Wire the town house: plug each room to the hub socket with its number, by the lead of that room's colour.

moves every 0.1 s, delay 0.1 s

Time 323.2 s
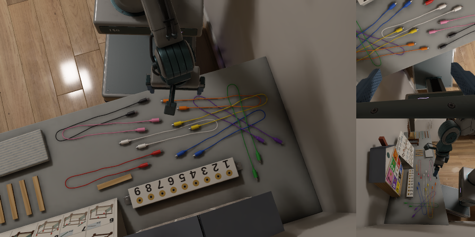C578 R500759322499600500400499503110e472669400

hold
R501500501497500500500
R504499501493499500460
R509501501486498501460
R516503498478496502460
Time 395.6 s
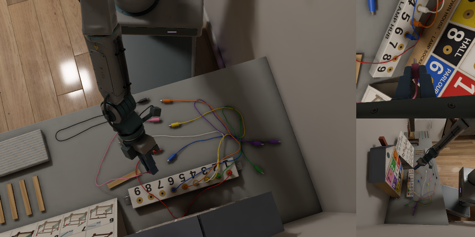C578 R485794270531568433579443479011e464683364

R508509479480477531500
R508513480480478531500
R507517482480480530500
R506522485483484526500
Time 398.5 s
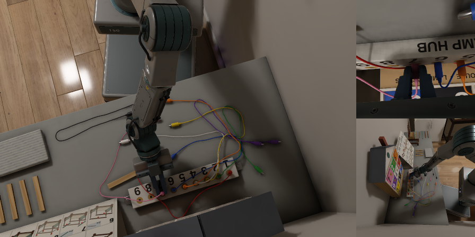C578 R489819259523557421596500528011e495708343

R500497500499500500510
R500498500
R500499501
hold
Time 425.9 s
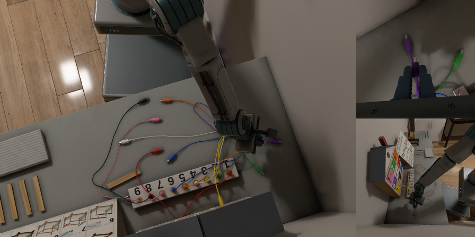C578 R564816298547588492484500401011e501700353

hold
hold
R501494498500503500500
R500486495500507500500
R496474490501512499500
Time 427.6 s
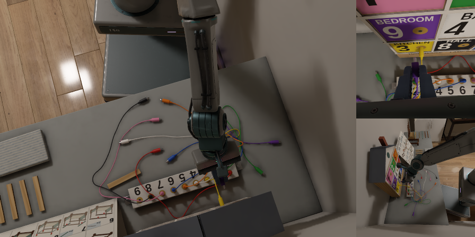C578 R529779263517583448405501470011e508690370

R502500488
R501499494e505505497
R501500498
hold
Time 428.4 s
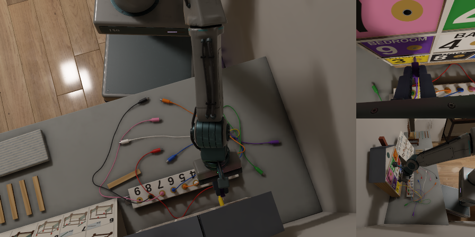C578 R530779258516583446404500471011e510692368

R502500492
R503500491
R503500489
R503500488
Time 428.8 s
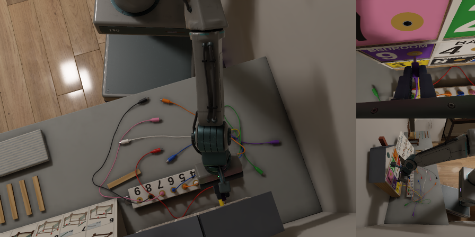C578 R531779254516583447404500471011e511695366

R503499487
R505500484
R505499484
R504499486
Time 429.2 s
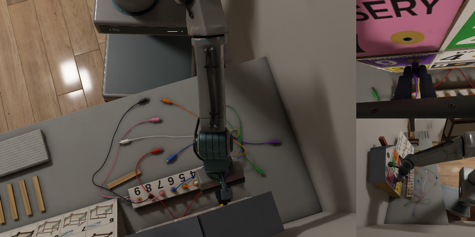C578 R532779251516584449404500471012e512698363

R502499492
R501500497
R500500501
R499500504
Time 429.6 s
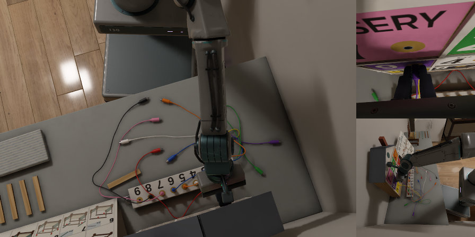C578 R532779251516583447404500471011e511697364

R498500504
hold
hold
R498500503501500500510
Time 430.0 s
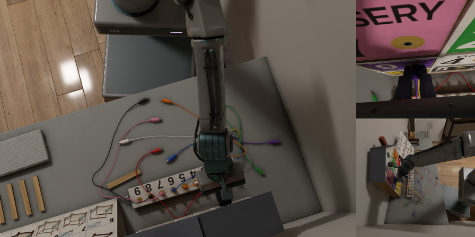C578 R532779251517582446404500471011e511696364

R499500502
hold
R500499500
hold
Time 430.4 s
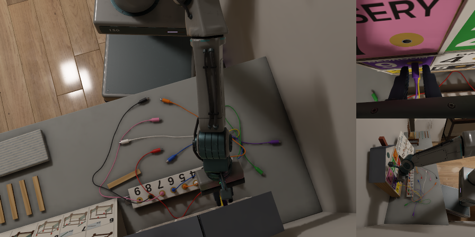C578 R531779252517583446404501471021e511696364

hold
R499496502
R498492505
R495486510499500501500
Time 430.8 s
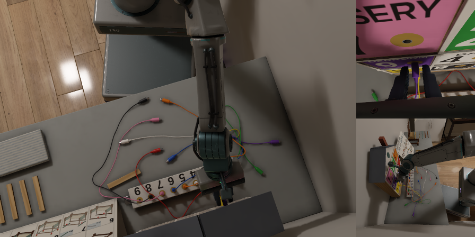C578 R531777253516583446404500471021e510695365

R491482513498498502500
R482478517494495504500
R471479520491491508500
R460484524487485513500
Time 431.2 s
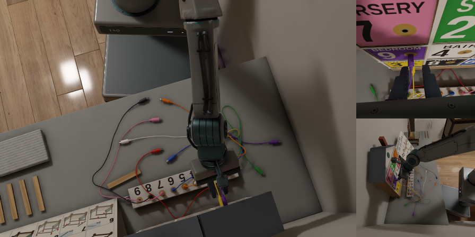C578 R524769259515579441407492465021e504686374

R452492527485480518500
R447501532487477522500
R447508537491476525500
R452514539497476524500
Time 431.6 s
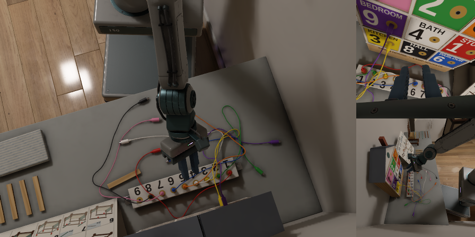C578 R502769275513573432433456440021e484675383

R457518539503477522500
R463520537508478518500
R469521536511478514500
R472522536513478509500e478498504
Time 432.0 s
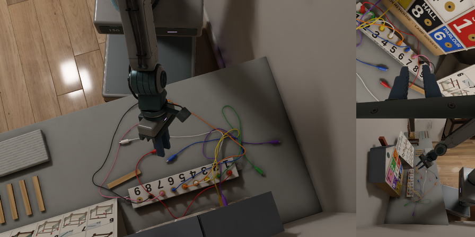C578 R489776288514581443463451421021e471671389

R473524538516476506500e481500499
R475527542519473502500
R473529547521470498500
R472531551522467493500
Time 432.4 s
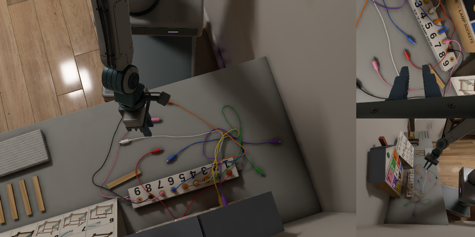C578 R479786306527592473498472404021e462672387

R474532552523466489500
R478534548521470486500
R482535543518475486500
R489532533513482489500
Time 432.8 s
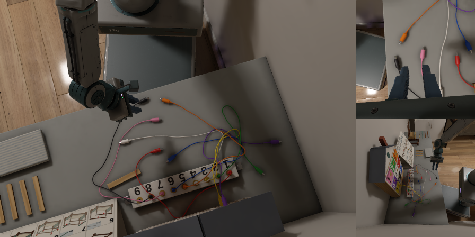C578 R469801328548586518540497408021e450680373

R495527522509488492500
R499520512505494496500
R500514505
R501507501
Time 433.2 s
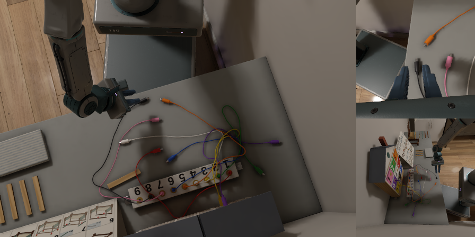C578 R469808332551582527546500411021e444686364

hold
R500500500
hold
R500501500
R501505501
R503510501
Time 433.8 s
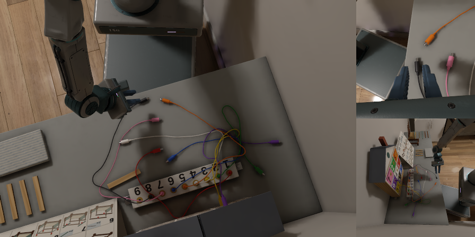C578 R469810332551582527546500411021e444687363

R505518502
R506525502
R507528503e497516482
R506527503e498515483
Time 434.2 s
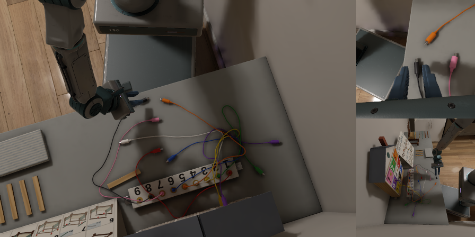C578 R471817333551582527546500411021e442692357

R505522502
R503516501
R501509500
R501505500
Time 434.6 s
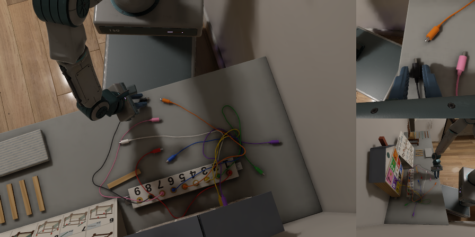C578 R473826334551582527546500411021e441697353

hold
R500502500500501500479
hold
hold
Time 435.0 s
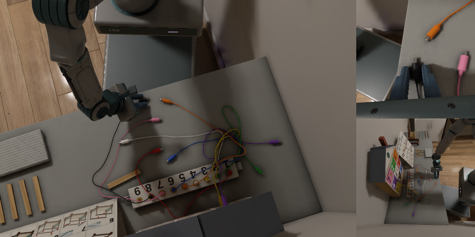C578 R473826334551581527546500411011e441697353

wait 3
R501498500
R501493500
R502483499499502502500
R502473498499506503500
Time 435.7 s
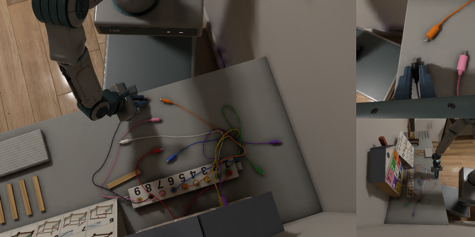C578 R473824334551582526545500411011e442694355

R503460495499512504500
R504450492499518506500
R506442489498523507500
R507437487498527507500
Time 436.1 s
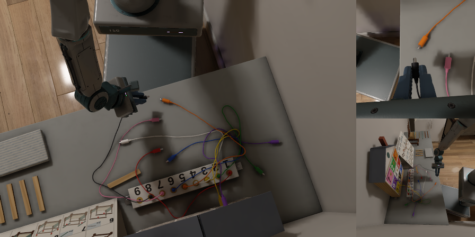C578 R474807331549586515527502404011e451679373

R507435486497529505500
R506434485497528504500
R508437482497527502500
R510441476497525501500
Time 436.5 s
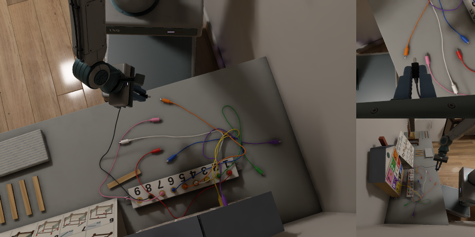C578 R477777324542590490482497402011e462669398

R515448467497524499500
R518454460497522498500
R521459452498521498500
R523464448498520497500
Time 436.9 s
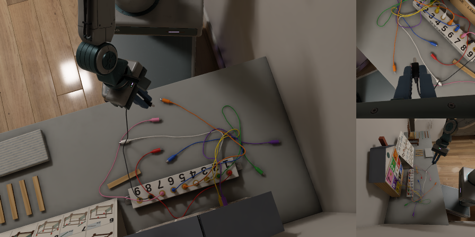C578 R484758308537589474452494412011e466668404

R523475449498520497500
R521488453497520497500
R517507459498519497500
R514525466498519496500
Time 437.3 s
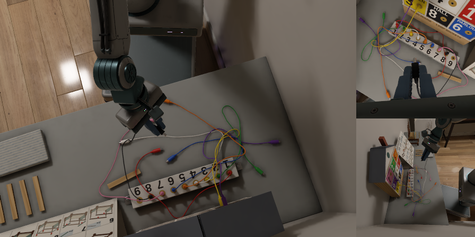C578 R493752289532587462430494429011e466670393

R509545473499518497500
R506558479499518497500
R505566483499517497500
R504567484499517497500
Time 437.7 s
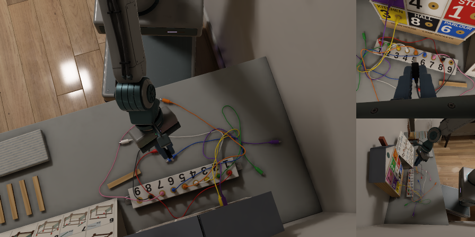C578 R496773279525585453414497449011e467675379

R504563483499516498500
R505558480499515498500
R507546475499512499500
R508533471500508499500
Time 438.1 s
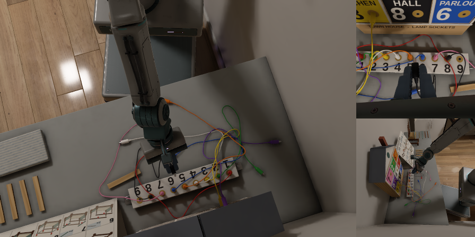C578 R499796270518584448406499467011e474685362

R509519467500505499500
R510509465
R509502468
R508500473
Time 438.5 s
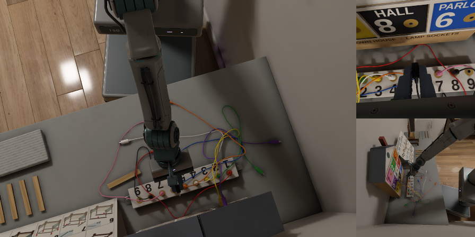C578 R502801256516584447404500472011e481693352

R506499481
R503500488e509507495
R502499495e506503498
hold
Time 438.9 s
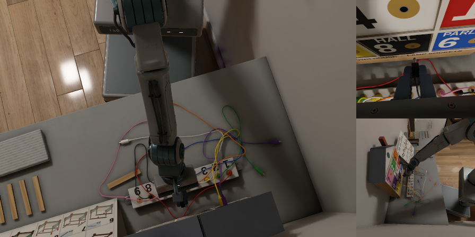C578 R504801251516583447404500471011e484697350

hold
hold
R501500498
R502500496
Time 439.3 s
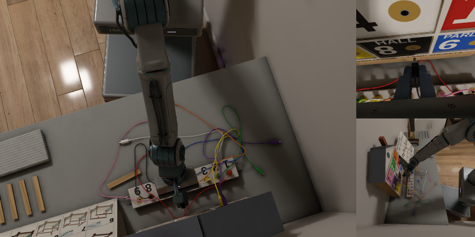C578 R504801251516583447404500472011e484697350

R503500493
R503499492
R503499490
R504500488
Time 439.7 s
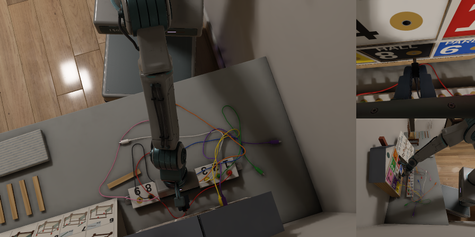C578 R505801248516583447404500472011e485699348

R504500487
R504500487
R504500487
R503500489
